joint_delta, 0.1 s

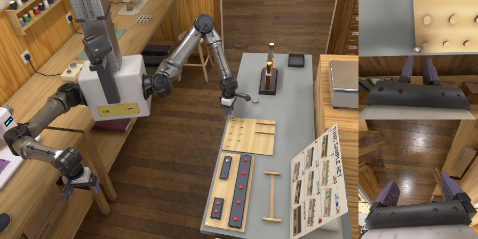R joints 98 21 -87 83 97 -97 62, 576 -71 237, 0 0 -100, 0 -100 0, 94. L joints 54 147 -108 132 89 -43 42, -11 569 65, 0 0 -100, 88 -47 0, 25. Torso joints 235. Base. Camera 1348 426 1243, -74 -8 -66, 1 99 -12

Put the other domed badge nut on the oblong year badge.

R499500499500499501500500 L478486483494494536524500 T502 B500500500
